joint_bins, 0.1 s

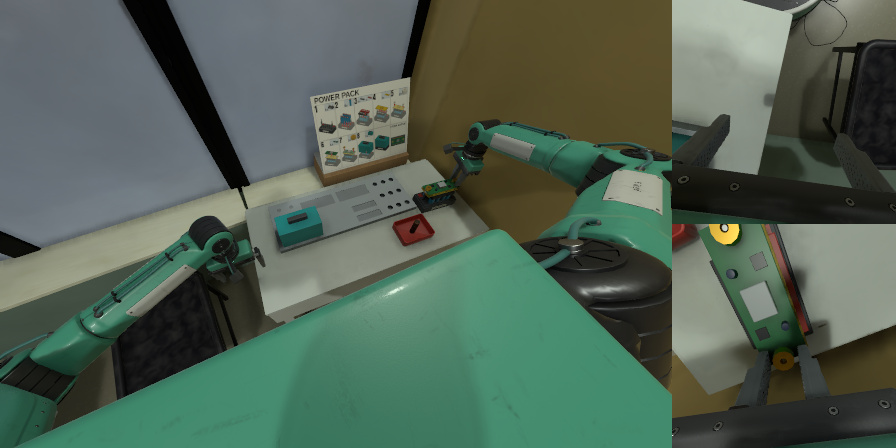R joints 47 74 -66 65 87 -69 95, 505 -721 855, 0 0 -100, 96 -28 0, 29. L joints 43 34 -68 110 52 -96 67, 473 122 845, 0 0 -100, 0 100 0, 110. Torso joints 716. Base. Camera 119 -31 1494, 50 -23 -83, -41 -91 0

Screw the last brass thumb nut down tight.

127 128 129 128 128 128 84 68 128 128 128 128 128 128 128 255 128 128 128 128
